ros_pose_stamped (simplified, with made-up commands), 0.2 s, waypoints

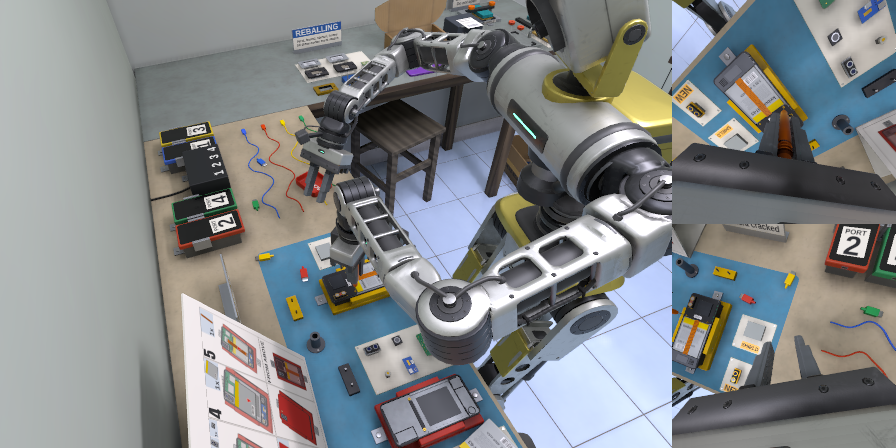R 435 -243 913, 39 32 -86, 63 -78 0, 30. L 394 -4 894, 0 0 -100, 66 75 0, 14. Base. Camera 523 553 1615, -12 -69 -71, -98 20 -3
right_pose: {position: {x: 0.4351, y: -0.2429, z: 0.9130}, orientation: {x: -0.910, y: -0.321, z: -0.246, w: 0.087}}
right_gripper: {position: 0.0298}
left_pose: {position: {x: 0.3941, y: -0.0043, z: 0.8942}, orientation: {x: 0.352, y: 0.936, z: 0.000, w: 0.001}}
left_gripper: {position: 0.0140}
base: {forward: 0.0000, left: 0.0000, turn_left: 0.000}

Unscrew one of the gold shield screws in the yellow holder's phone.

right_pose: {position: {x: 0.4353, y: -0.2431, z: 0.9132}, orientation: {x: -0.910, y: -0.321, z: -0.246, w: 0.087}}
left_pose: {position: {x: 0.3942, y: -0.0049, z: 0.8908}, orientation: {x: 0.352, y: 0.936, z: 0.000, w: 0.001}}
left_gripper: {position: 0.0000}
